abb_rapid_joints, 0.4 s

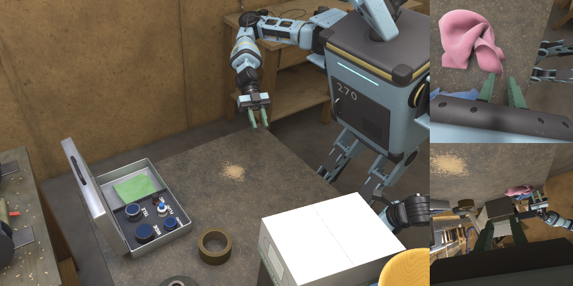R joints 106 71 -104 128 124 -16 126, 421 -139 172, 27 86 -42, -95 30 0, 32. L joints 100 88 -110 127 -81 39 -54, 330 297 40, 11 -56 -82, -98 -20 0, 26. Torso joints 437. Base. Camera 1054 643 930, -38 -66 -65, -87 50 0
T_ROB_R: MoveAbsJ [105.5,70.8,-103.9,127.6,124.2,-16.2,126.2], vmax, fine, tool0;
T_ROB_R: g_MoveTo 31.8;
T_ROB_L: MoveAbsJ [100.3,87.9,-110.3,127.1,-81.1,38.7,-54.3], vmax, fine, tool0;
T_ROB_L: g_MoveTo 25.6;
Set_torso [437.5];
Set_base [0.0,0.0,0.0];

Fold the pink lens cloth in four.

T_ROB_L: MoveAbsJ [98.6,85.2,-111.1,126.4,-83.9,35.9,-51.8], vmax, fine, tool0;
Set_base [0.0,-0.1,0.0];
